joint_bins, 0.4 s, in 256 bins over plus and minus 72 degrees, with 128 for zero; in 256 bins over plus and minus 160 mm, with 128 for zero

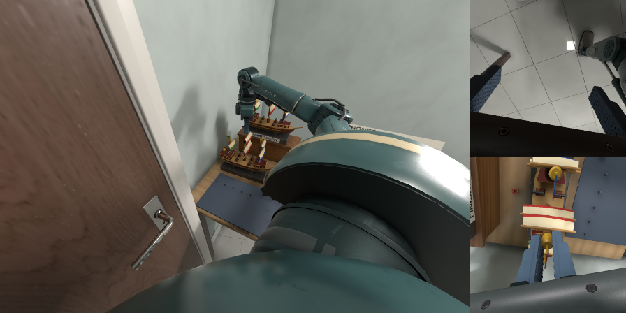R joints 52 73 -39 79 -104 103 -37, 433 -540 259, -2 0 -100, -60 80 1, 13. L joints 81 132 -135 136 51 -53 15, 76 426 76, -1 1 -100, -1 -100 -1, 110. Torso joints 486. Base. Head -49 41. Camera 85 -63 622, 49 -57 -66, -75 -66 0

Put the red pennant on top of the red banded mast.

126 128 128 128 128 126 128 22 128 128 128 128 128 128 128 255 128 128 128 128 128 128
